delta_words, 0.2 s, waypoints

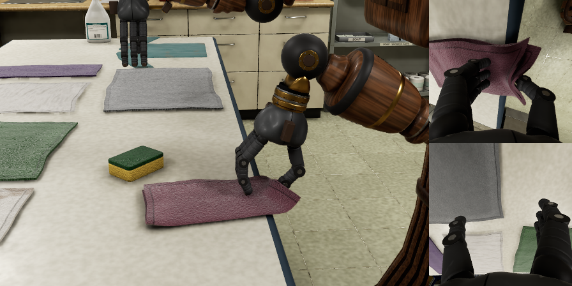R -201 279 1320, 0 100 0, 8 0 -100, 126, tips 0 -75 145, 23 74 147, 0 74 147, -23 74 147. L 82 410 831, -28 96 -7, 96 28 5, 39, tips 0 30 145, 23 -26 147, 0 -26 147, -23 -27 147. Camera 433, 0 37 93, 100 1 0

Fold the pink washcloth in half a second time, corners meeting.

R right 0 L right 2 up 1 tipaway 0 close 8t500496500i500505500m500505500r500505500
